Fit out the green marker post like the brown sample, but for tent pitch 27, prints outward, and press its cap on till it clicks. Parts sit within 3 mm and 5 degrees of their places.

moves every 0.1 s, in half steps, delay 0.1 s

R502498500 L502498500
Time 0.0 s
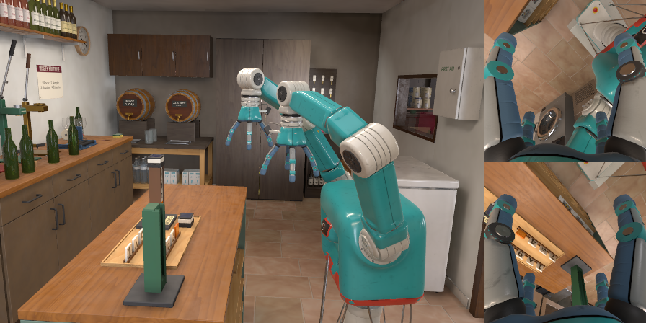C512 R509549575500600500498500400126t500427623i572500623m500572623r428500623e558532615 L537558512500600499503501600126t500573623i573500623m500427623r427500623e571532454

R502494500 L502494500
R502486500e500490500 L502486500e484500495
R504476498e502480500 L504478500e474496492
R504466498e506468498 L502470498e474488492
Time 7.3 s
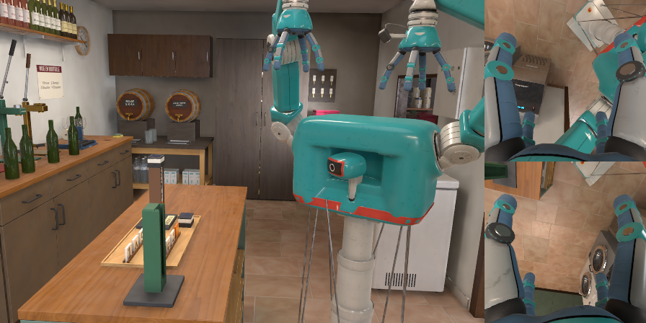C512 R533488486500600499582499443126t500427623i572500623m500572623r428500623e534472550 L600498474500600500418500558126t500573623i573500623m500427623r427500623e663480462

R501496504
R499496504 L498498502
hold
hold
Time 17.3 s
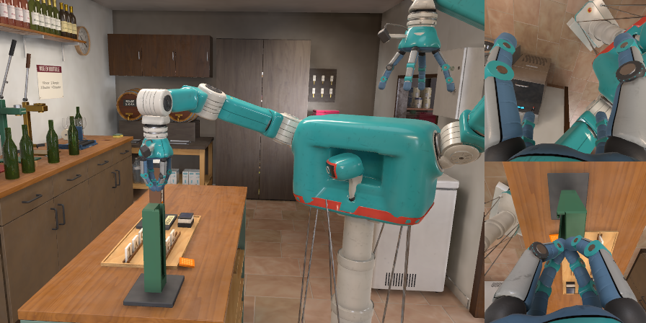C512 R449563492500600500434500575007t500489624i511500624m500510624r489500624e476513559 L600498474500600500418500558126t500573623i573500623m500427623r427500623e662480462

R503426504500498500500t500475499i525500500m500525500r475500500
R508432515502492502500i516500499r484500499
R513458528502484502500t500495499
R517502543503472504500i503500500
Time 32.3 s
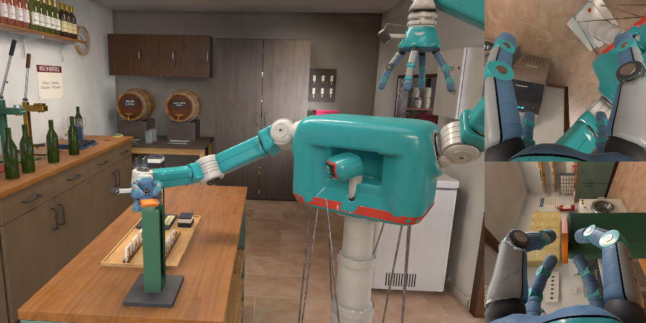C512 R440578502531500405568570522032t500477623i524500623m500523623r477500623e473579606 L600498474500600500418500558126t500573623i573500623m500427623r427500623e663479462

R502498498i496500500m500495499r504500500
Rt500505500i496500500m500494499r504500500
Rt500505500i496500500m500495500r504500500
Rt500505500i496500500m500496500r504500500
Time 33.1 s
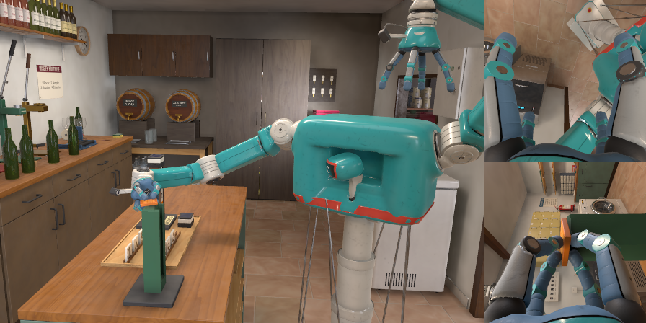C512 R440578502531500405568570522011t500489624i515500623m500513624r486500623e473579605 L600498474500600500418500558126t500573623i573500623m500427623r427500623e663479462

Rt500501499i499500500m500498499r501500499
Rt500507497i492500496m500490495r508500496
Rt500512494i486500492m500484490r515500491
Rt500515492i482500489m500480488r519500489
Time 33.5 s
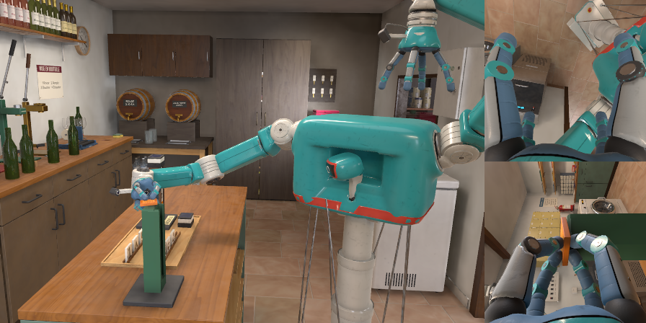C512 R440578502531500405568570522008t500490623i513500622m500511623r489500622e473579605 L600498474500600500418500558126t500573623i573500623m500427623r427500623e663479462

R500496500t500511494i486500492m500484491r514500492
R500486500t500509495i490500495m500487493r511500494
R502474500500500502500
R504464499505496509500
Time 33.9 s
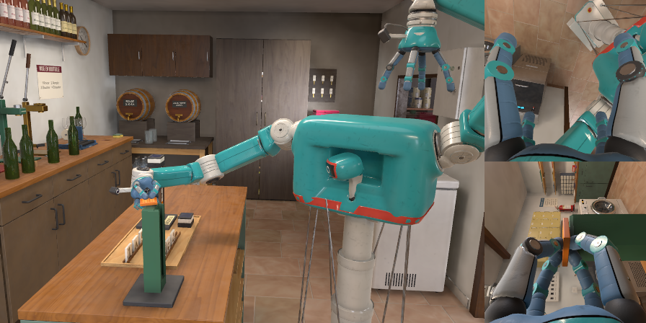C512 R441576502531500405567571522007t500490623i512500622m500511623r489500622e473578606 L600498474500600500418500558126t500573623i573500623m500427623r427500623e663479462

R504460497512490516500
R507462493521480527500
R507468491529472538500
R507470489533470543500
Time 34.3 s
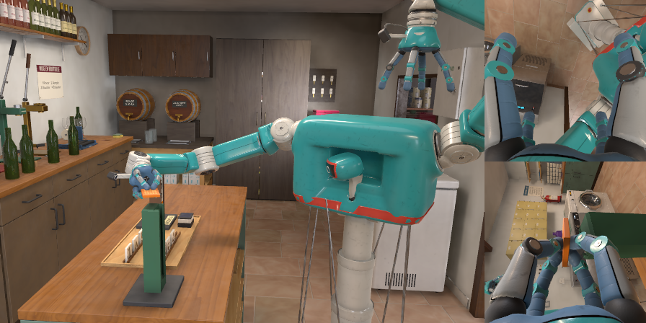C512 R442569500542521412549577541007t500490623i512500622m500511623r489500622e467566601 L600498474500600500418500558126t500573623i573500623m500427623r427500623e663479462

R509472489533470543500t500510495i489500494
R511472491533470543500t500509495
R511470489533470545500
R512470487535470545500t500510494m500486492
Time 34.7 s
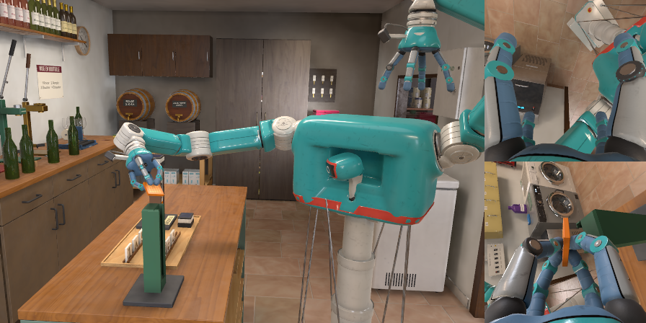C512 R444564498548555431512573567007t500490623i512500622m500511623r489500622e464551589 L600498474500600500418500558126t500573623i573500623m500427623r427500623e663479462

R514470488535470543500t500509495m500487493
R514470488533470543500r511499494
R516472488533468543500r511499494
R516472488533468545500
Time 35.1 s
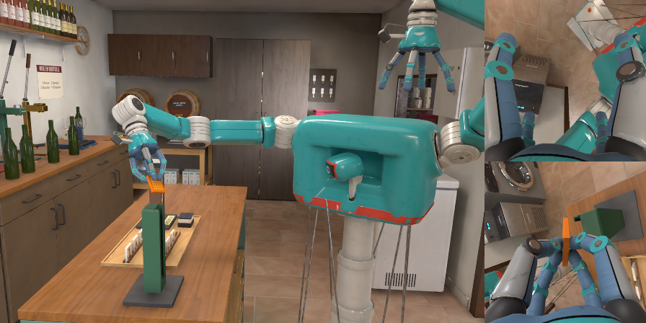C512 R447560496538583459474552581007t500490623i512500622m500511623r489500622e466537574 L600498474500600500418500558126t500573623i573500623m500427623r427500623e663479462

R516472486533470545500
R516474486533470543500
R516476488533470543500
R513484490529474538500
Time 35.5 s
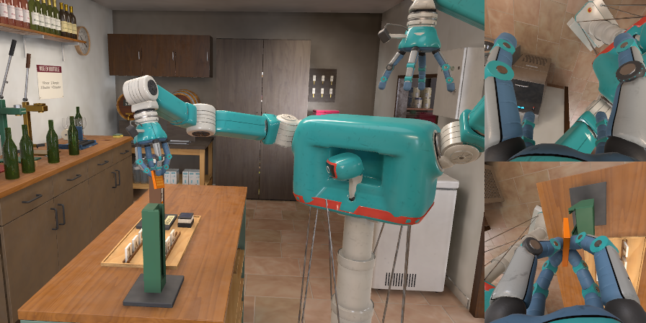C512 R449555493514598488443518580007t500490623i512500622m500511623r489500622e472527561 L600498474500600500418500558126t500573623i573500623m500427623r427500623e663479462

R511496491522480531500
R506516497514488518500
R504532501
R502534502e493514511
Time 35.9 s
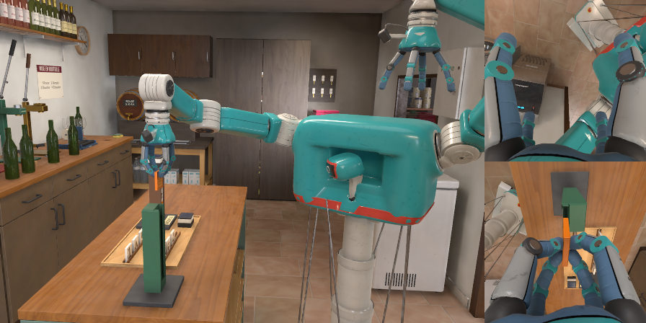C512 R450558492500600501434500575007t500490623i512500622m500511623r489500622e474526557 L600498474500600500418500558126t500573623i573500623m500427623r427500623e663479462

R500526502498500500500i490499494r511499494
R502512500
hold
R502498502i490499495r510499494
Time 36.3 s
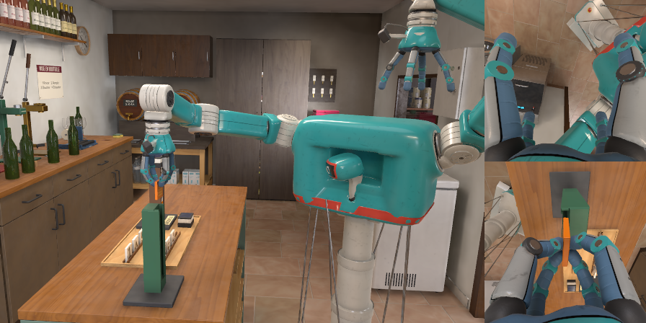C512 R450562492500600500434500575007t500490623i512500622m500511623r489500622e473528558 L600498474500600500418500558126t500573623i573500623m500427623r427500623e662480462

hold
hold
R500508498506496501500i490499495r511499494
R501518496510492503500i490499495r511499494
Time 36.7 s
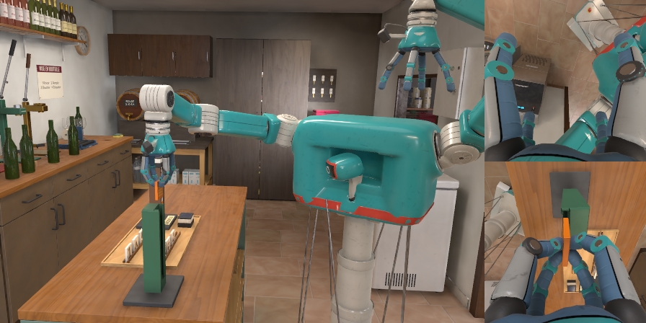C512 R450563492500600502433499574007t500490623i513500622m500511623r489500622e473528558 L600498474500600500418500558126t500573623i573500623m500427623r427500623e662480462

R501526496510492503500i490499495r511499494
R500530498506494503500t500510494i490499495r510499494
R500532500504496502500i490499495r510499494
R502530502i490499495r510499494
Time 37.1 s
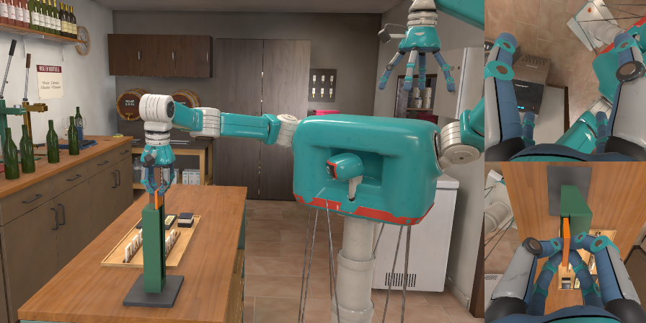C512 R450570491498600507430494571007t500491623i513500622m500511623r489500622e474531555 L600498474500600500418500558126t500573623i573500623m500427623r427500623e662480462

R502526502i490499495r510499495
R502520502i490499495r510499495
R502510502i490499495r510499495
Ri490499495r511499495
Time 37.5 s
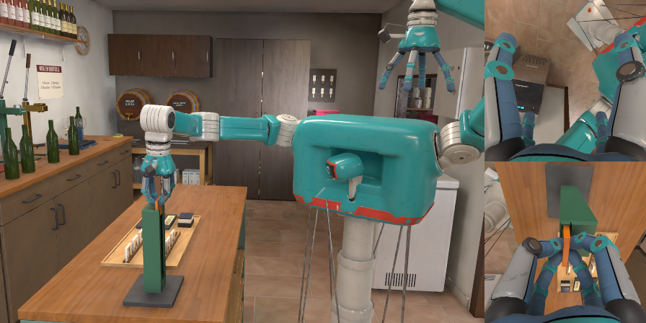C512 R450575491498600507430493571007t500490623i513500622m500511623r489500622e473533556 L600498474500600500418500558126t500573623i573500623m500427623r427500623e662480462

Ri490498495r511498495
Ri490498495r511498494
Rt500507496i492499496m500490495r508499496
Rt500502499i497500499m500497499r503500499
Rt500499500i501500500m500501500r499500500
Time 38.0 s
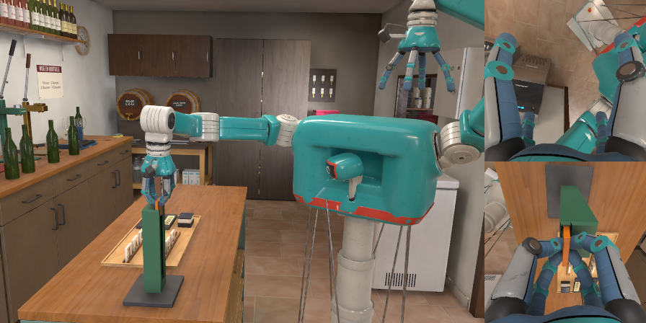C512 R450575491498600507430493571009t500489623i513500622m500512623r488500623e473533556 L600498474500600500418500558126t500573623i573500623m500427623r427500623e662480462

Rt500498500i502500500m500502500r498500500
Rt500497500i503500500m500503500r497500500
hold
hold
Rt500498500
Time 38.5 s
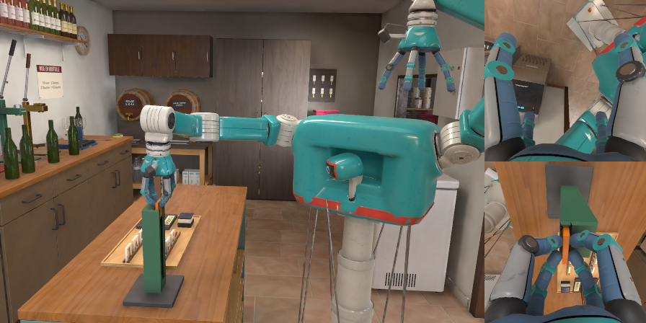C512 R450575491498600507430493571015t500486623i516500622m500515623r485500623e473533556 L600498474500600500418500558126t500573623i573500623m500427623r427500623e662480462

Ri499500500m500501500
Rt500498500r499500500
Ri500500501m500501500
hold
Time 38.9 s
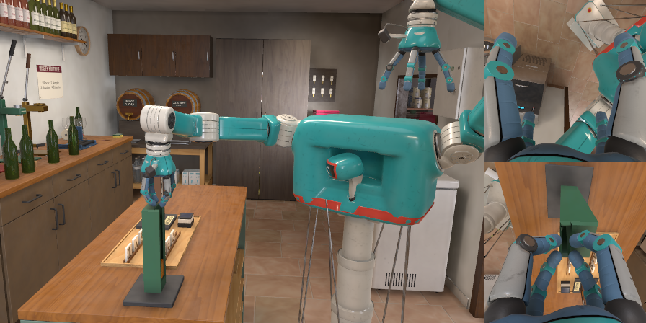C512 R450575491498600507430493571018t500484623i516500622m500515623r485500623e473533556 L600498474500600500418500558126t500573623i573500623m500427623r427500623e662480462

hold
R500486502t500492500i508500500m500508500r492500500
R497474508
R484472532498502500500
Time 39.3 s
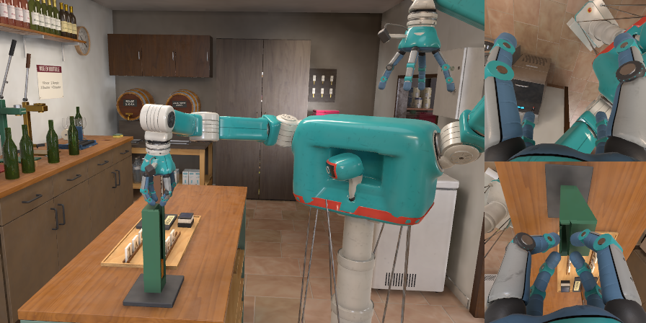C512 R450572492498600507430493571029t500478623i521500623m500520623r480500623e473532556 L600498474500600500418500558126t500573623i573500623m500427623r427500623e662480462

R468482562i503500500
R455502585496502498500
R450518592496502498500
R452536591e473512587
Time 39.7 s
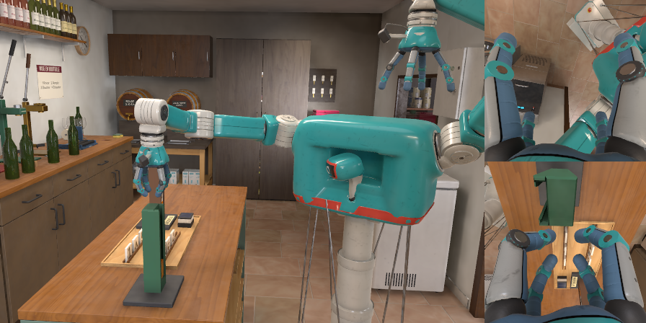C512 R441573507499600505431496572034t500476623i524500623m500523623r477500623e467534572 L600498474500600500418500558126t500573623i573500623m500427623r427500623e662480462

R455548585498502500500
R455556583498502500500
R457560581498502500500
R457560579498502500500
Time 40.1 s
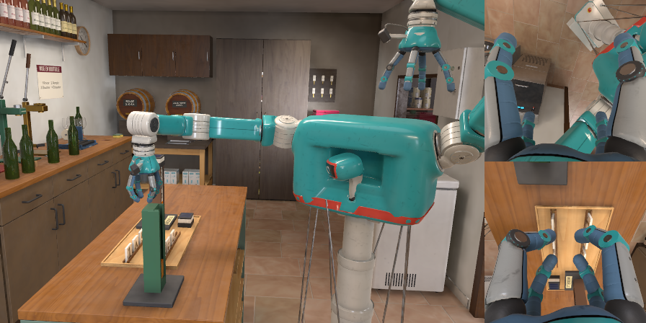C512 R431585525499600503432497573034t500476623i524500623m500524623r476500623e463537589 L600498474500600500418500558126t500573623i573500623m500427623r427500623e662480462

R458560577496502498500
R457562579
R457562579498504500500
R458562577498504500500
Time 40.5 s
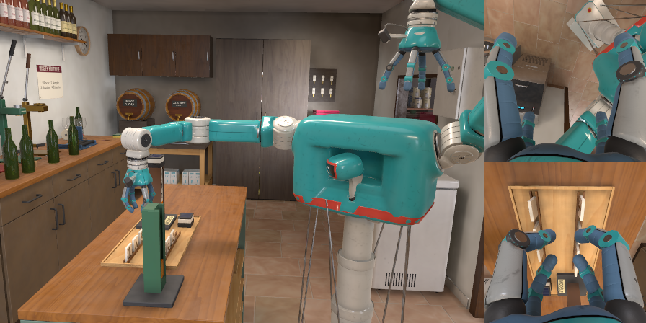C512 R422599542500600501433499575034t500476623i524500623m500524623r476500623e463542601 L600498474500600500418500558126t500573623i573500623m500427623r427500623e662480462

R460564573498502500500
R471572555
R482576532
R494560513
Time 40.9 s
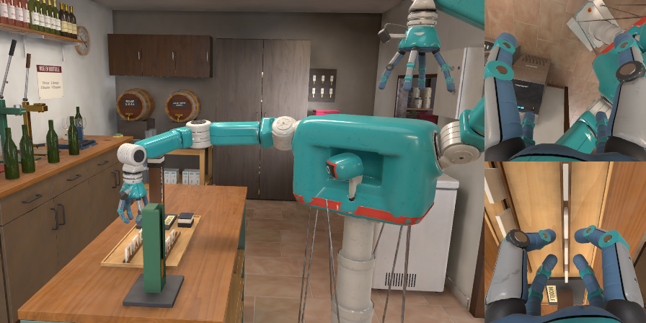C512 R416614554500600500434500575034t500476623i524500623m500524623r476500623e464547606 L600498474500600500418500558126t500573623i573500623m500427623r427500623e662480462

R499536504
R502516500e501502496
hold
hold
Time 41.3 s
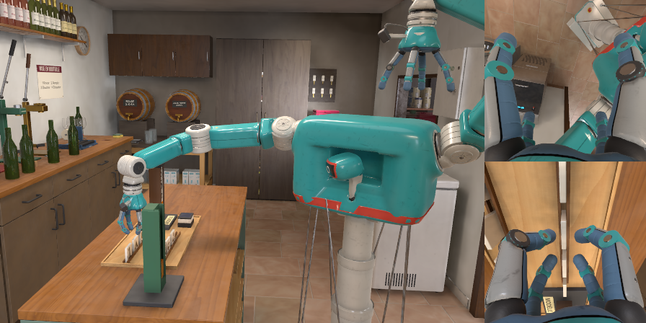C512 R415620554500600500434500575034t500476623i524500623m500524623r476500623e464549605 L600498474500600500418500558126t500573623i573500623m500427623r427500623e663479462

hold
R502510500498500500500
R502524500t500504500i496500500m500496500r504500500
R504538501t500505500i495500500m500495500
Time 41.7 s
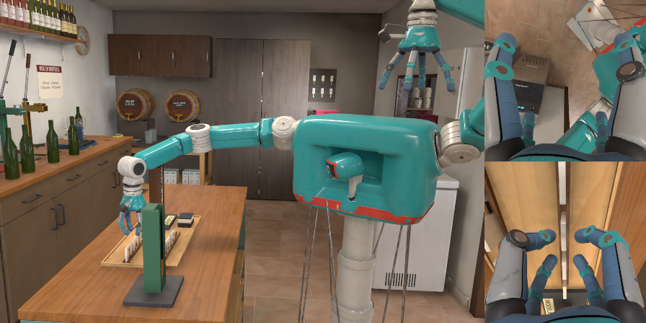C512 R416622554500600500434500575033t500477623i523500623m500523623r477500623e464551605 L600498474500600500418500558126t500573623i573500623m500427623r427500623e663479461

R504542499500498500500t500505500m500495500r505500500
R502540500t500505500i495500500m500495500r505500500
R500530500t500505500i495500500m500495500r505500500
R500514500t500505500i495500500m500495500r505500500
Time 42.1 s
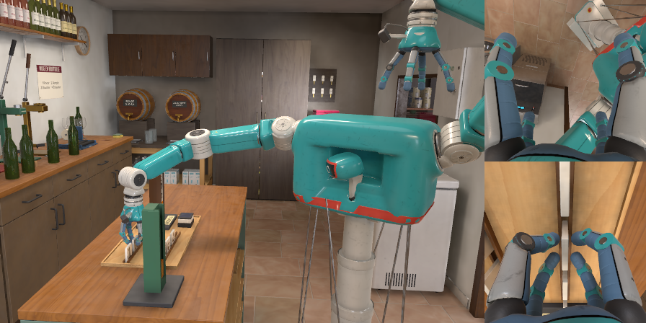C512 R416631554500600500434500575020t500484623i517500623m500517623r483500623e465555603 L600498474500600500418500558126t500573623i573500623m500427623r427500623e663479462

Rt500505500i495500500m500494500r505500500
Rt500505500i495500500m500494500r505500500
Rt500505500i495500500m500494500r505500500
R502498502t500500499i499500500m500499500
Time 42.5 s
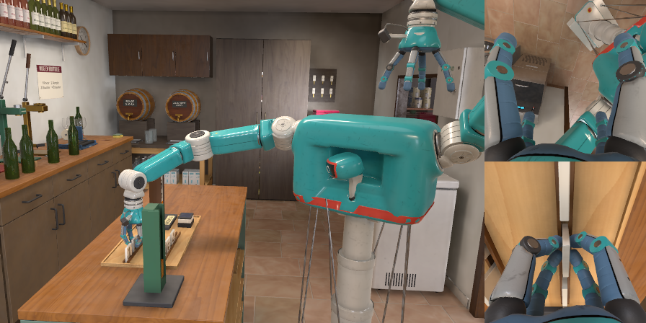C512 R416632553500600500433500575011t500488624i513500624m500513624r487500624e465556602 L600498474500600500418500558126t500573623i573500623m500427623r427500623e663479462

R502498502t500505497i492500496m500491495r508500496
R502496502t500511494i485500491m500484490r514500491
R500486502t500515491i480500487m500479486r519500487
R500470500t500513492i481500488m500480487
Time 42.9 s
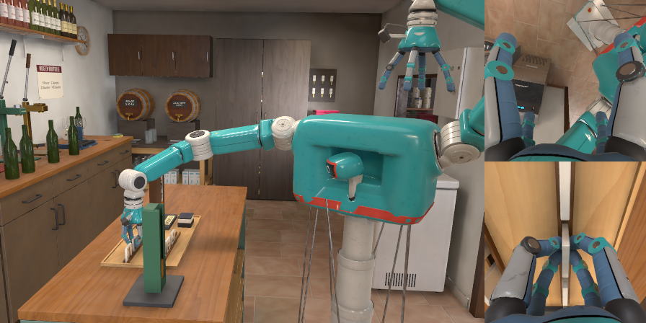C512 R416631554500600500433500575008t500490623i511500622m500511623r489500622e465555603 L600498474500600500418500558126t500573623i573500623m500427623r427500623e663479462

R502442496i482500489m500481488r517500489
R507420493t500512493
R515406480
R523404465
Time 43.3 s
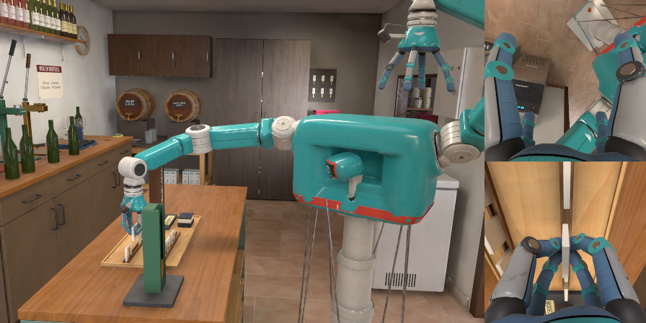C512 R417616551500600500433500575007t500490622i511500622m500510623r489500622e464548605 L600498474500600500418500558126t500573623i573500623m500427623r427500623e663479461

R529406449
R532412442e497466475
R534414440
R536414440
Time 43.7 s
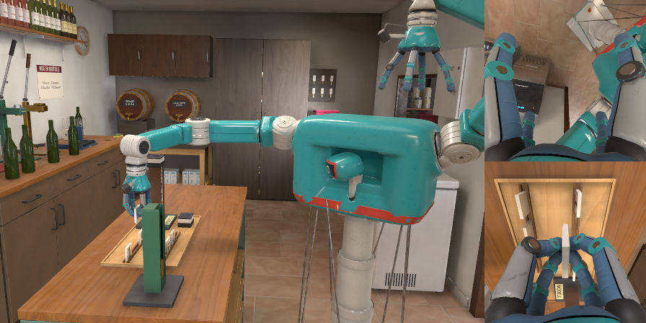C512 R424597539500600500433500575007t500490622i511500622m500510623r489500622e463541600 L600498474500600500418500558126t500573623i573500623m500427623r427500623e663479462

R536414440
R534414442
R534414442
R536414438498502500500
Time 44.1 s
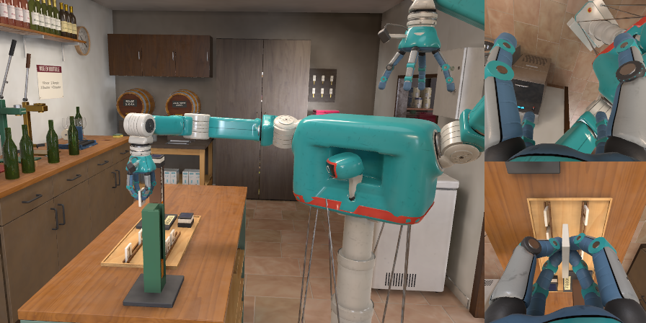C512 R431579526500600500433500574007t500490622i511500622m500510623r489500622e463535591 L600498474500600500418500558126t500573623i573500623m500427623r427500623e663479462

R539424432
R542438425
R547458417
R550478412e523484418
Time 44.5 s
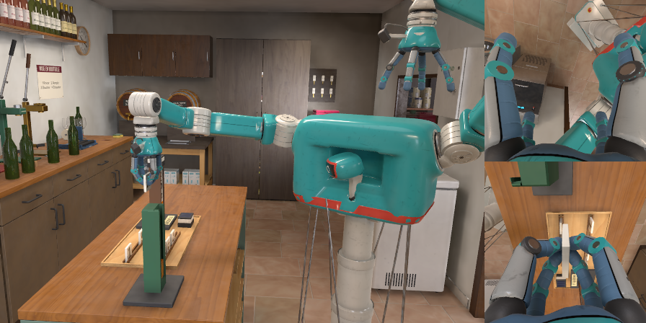C512 R440566510500600499434501575007t500490622i511500622m500510623r489500622e466531576 L600498474500600500418500558126t500573623i573500623m500427623r427500623e663479462

R550492414
R544498423
R531500446
R520500468
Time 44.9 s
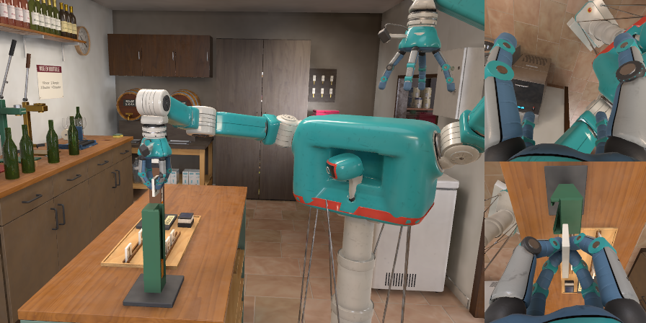C512 R449566494501600500434501575007t500490622i511500622m500510623r489500622e471530561 L600498474500600500418500558126t500573623i573500623m500427623r427500623e662480462

R510498487
hold
hold
hold
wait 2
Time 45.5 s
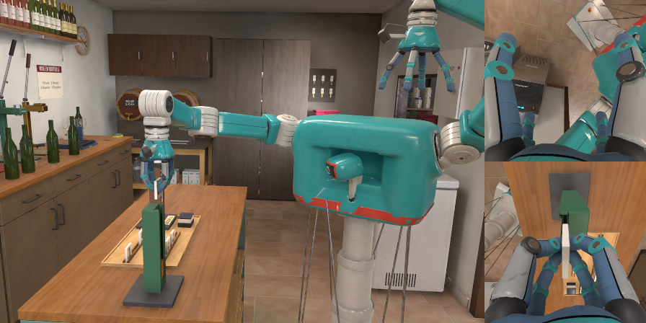C512 R450566492500600499434501575007t500490622i511500622m500510623r489500622e472530559 L600498474500600500418500558126t500573623i573500623m500427623r427500623e662480462

R499496504
hold
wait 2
R502506500500498502500
R502514500499496504500
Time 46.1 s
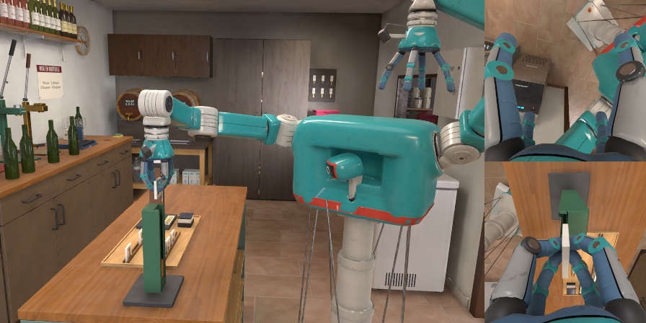C512 R450566492500600499434501575007t500490622i511500622m500510623r489500622e472530559 L600498474500600500418500558126t500573623i573500623m500427623r427500623e662480462

R504522501499494504500
R504526501499494504500
R502526500
R502522502
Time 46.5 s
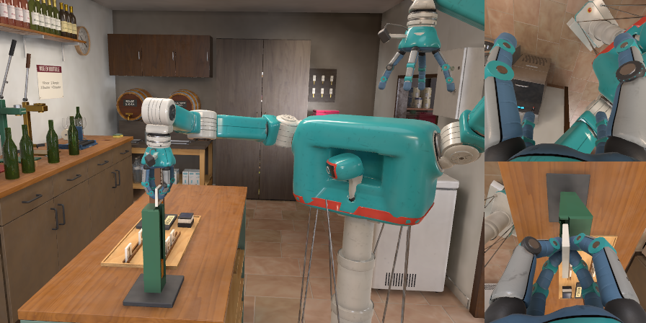C512 R450572492497600499431499572007t500490622i511500622m500510623r489500622e471533561 L600498474500600500418500558126t500573623i573500623m500427623r427500623e662480462

R502520502
R502516502
hold
R500500502
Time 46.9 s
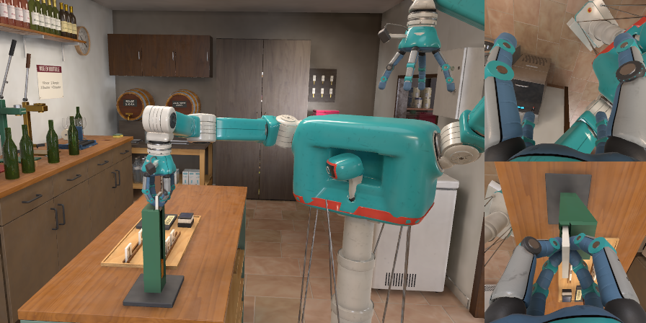C512 R450576492497600499431499572007t500490622i511500622m500510623r489500622e470535561 L600498474500600500418500558126t500573623i573500623m500427623r427500623e662480462

hold
hold
Rt500509495i487499493m500486492r513499493
Rt500503499i495500498m500495498r505500498
Rt500499500i501500500m500501500r499500500
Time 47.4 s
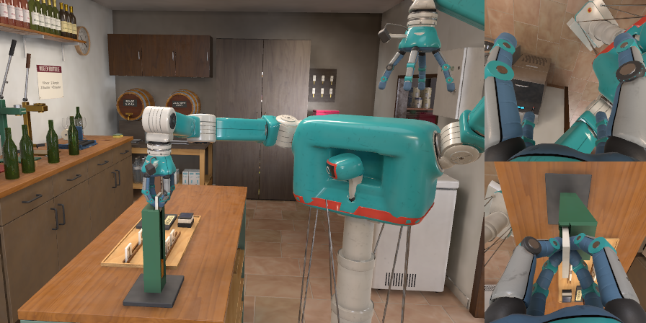C512 R450576492498600499431499572008t500490622i511500622m500511623r489500622e470535561 L600498474500600500418500558126t500573623i573500623m500427623r427500623e662480462

Rt500498500i502500500m500502500r498500500
Rt500497499i503500499m500503499r497500499
hold
hold
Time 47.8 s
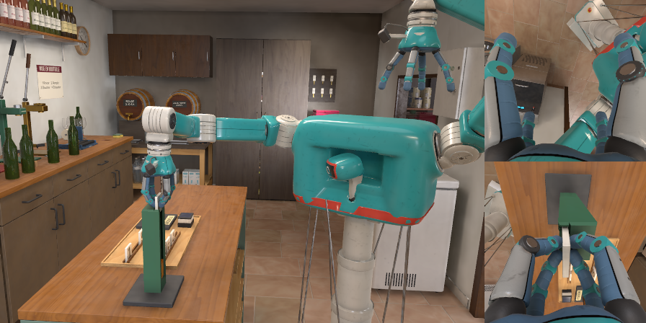C512 R450576492497600499431499572014t500486622i514500622m500514623r486500622e470535561 L600498474500600500418500558126t500573623i573500623m500427623r427500623e662480462

Ri501500500r499500500
Rm500501500
Rt500499501i501500501m500501501r499500501
Rm500501501
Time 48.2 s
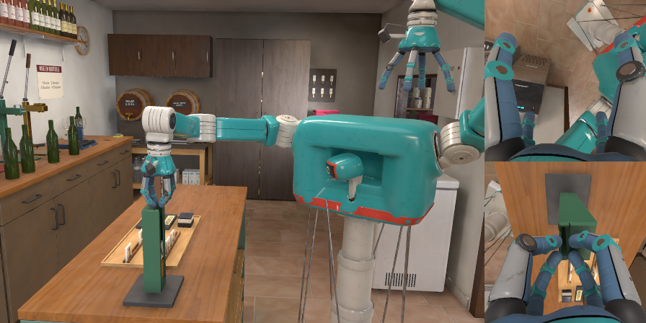C512 R450576492497600499431499572016t500486622i515500622m500515622r485500622e470535561 L600498474500600500418500558126t500573623i573500623m500427623r427500623e662480462

Rt500499501
Rt500499500m500501500
R502496500t500495500i504500500m500504500r496500500
R502486500t500492500i508500500m500508500r492500500
R501476506
R496470528
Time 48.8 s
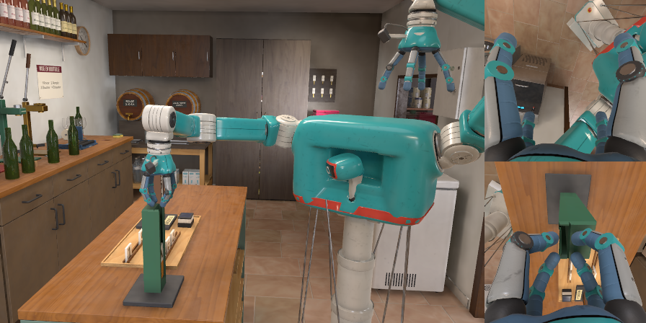C512 R450574492497600499431499572030t500478623i522500623m500521623r479500623e471534561 L600498474500600500418500558126t500573623i573500623m500427623r427500623e662480462

R491472553500502498500
R488492579
R486518591500502498500e471506595
R484542589500502498500
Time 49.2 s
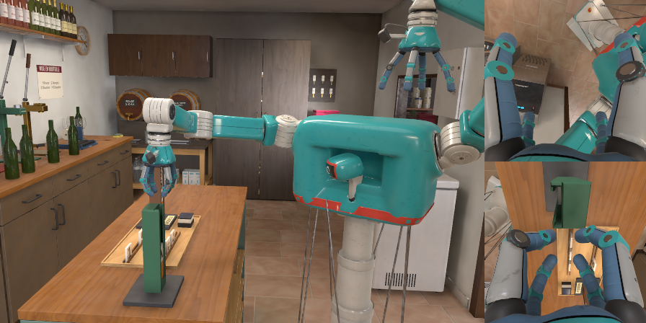C512 R447573506498600499432500573034t500477623i524500623m500524623r476500623e465534576 L600498474500600500418500558126t500573623i573500623m500427623r427500623e662480462

R488560579
R489574567500502498500
R490580559
R491582557500502498500
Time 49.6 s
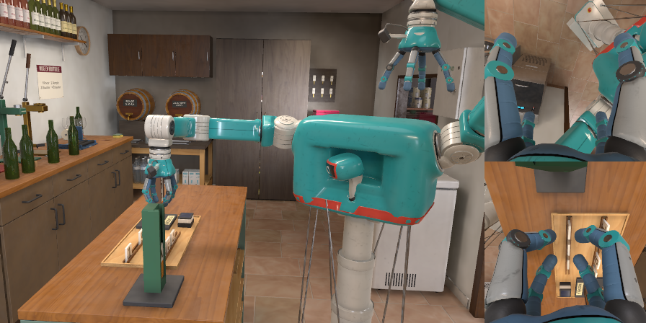C512 R445588521499600499433500574034t500477623i524500623m500524623r476500623e463539592 L600498474500600500418500558126t500573623i573500623m500427623r427500623e662480462

R491584555
R491586553502502500500
R492586549502502500500
R496582534
